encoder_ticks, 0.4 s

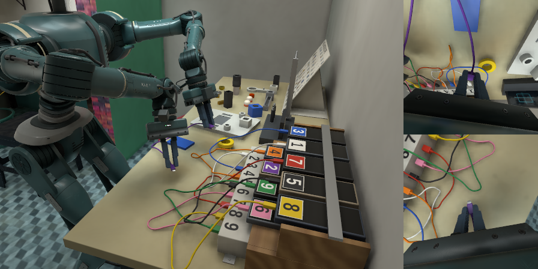R joints 95 26 -112 109 70 -89 139, 449 -144 54, 27 -35 -90, -80 -61 0, 11. L joints 100 30 -108 106 75 -60 57, 496 54 100, 36 -18 -92, 44 90 0, 15. Torso joints 351. Base. Camera 750 -797 503, -28 85 -45, 95 31 1
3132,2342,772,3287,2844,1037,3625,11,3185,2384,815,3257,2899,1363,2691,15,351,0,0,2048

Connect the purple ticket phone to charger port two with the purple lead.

3188,2399,792,3306,2842,1083,3398,0,3226,2344,865,3198,2962,1310,2688,0,351,0,0,2048
